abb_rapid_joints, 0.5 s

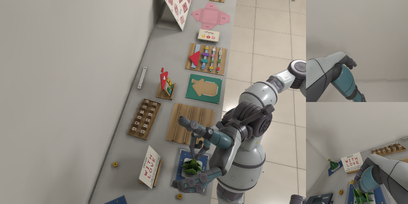R joints 122 43 -87 110 62 -37 100, 784 69 132, -6 80 -59, 100 0 -9, 0, tips 22 49 153, 25 67 155, 9 56 79. L joints 121 13 -24 93 -54 -101 136, 785 331 736, 80 46 39, 36 -89 30, 119, tips 21 14 152, 30 -130 154, 6 -130 154. Torso joints 280. Base. Camera 734 575 1314, 26 -49 -83, -90 -44 -2
T_ROB_R: MoveAbsJ [121.7,43.2,-87.5,109.8,61.9,-36.6,100.4], vmax, fine, tool0;
T_ROB_R: g_MoveTo 0.0;
T_ROB_R: Set_thumb [21.6,49.0,152.8];
T_ROB_R: Set_index [24.8,66.8,154.7];
T_ROB_R: Set_middle [8.8,55.8,79.2];
T_ROB_L: MoveAbsJ [120.6,12.6,-24.4,93.1,-53.5,-101.3,135.8], vmax, fine, tool0;
T_ROB_L: g_MoveTo 119.0;
T_ROB_L: Set_thumb [21.4,13.5,151.9];
T_ROB_L: Set_index [29.9,-129.6,153.6];
T_ROB_L: Set_middle [5.8,-130.1,154.5];
Set_torso [280.2];
Set_base [0.0,0.0,0.0];

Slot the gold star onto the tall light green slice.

T_ROB_R: MoveAbsJ [121.5,43.1,-88.3,109.7,60.8,-35.7,101.1], vmax, fine, tool0;
T_ROB_R: Set_thumb [22.3,54.6,151.2];
T_ROB_R: Set_index [25.7,61.4,152.7];
T_ROB_R: Set_middle [8.9,55.3,79.5];
T_ROB_L: Set_thumb [21.3,13.5,151.9];
T_ROB_L: Set_index [29.9,-129.5,153.6];
T_ROB_L: Set_middle [5.8,-130.0,154.5];
Set_base [0.1,-0.1,0.0];
